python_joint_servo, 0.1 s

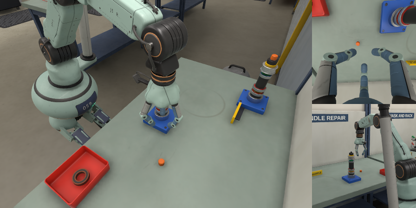R joints 14 27 69 3 74 -66, 547 -128 188, -1 1 -100, 62 79 0, 44, tips 0 -29 146, 26 15 147, -26 16 146. Torso joints 162. Base. Camera 708 -458 597, -35 64 -68, 88 48 0
arm.servo_j([0.237, 0.470, 1.197, 0.053, 1.298, -1.151])
arm.gripper.move(0.044)
arm.move_thumb(0.000, -0.029, 0.146)
arm.move_index(0.026, 0.015, 0.147)
arm.move_middle(-0.026, 0.016, 0.146)
torso.move(0.162)
base.move(0.000, 0.000, 0.000)

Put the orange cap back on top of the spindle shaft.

arm.servo_j([0.266, 0.539, 1.203, 0.057, 1.216, -1.348])
arm.move_thumb(0.000, -0.030, 0.146)
